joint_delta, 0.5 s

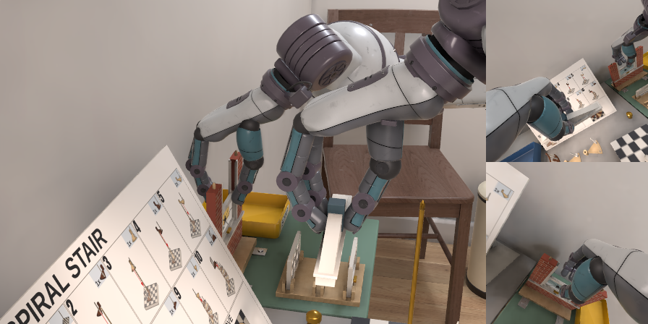R joints 105 37 -62 115 43 -96 66, 768 -69 884, 4 0 -100, 100 -4 4, 19, tips 21 38 154, 33 78 155, 9 78 154. L joints 124 73 -62 139 72 -88 61, 584 256 1018, 7 -1 -100, -100 4 -7, 11, tips 22 -42 153, 33 -73 155, 9 -74 155. Torso joints 277. Camera 555 933 1336, 17 -91 -37, -98 -19 1

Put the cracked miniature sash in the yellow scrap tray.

R484504496502485513503490t501509497i500496498m500497498 L500500500500500500500489t501485496i499507498m499507497
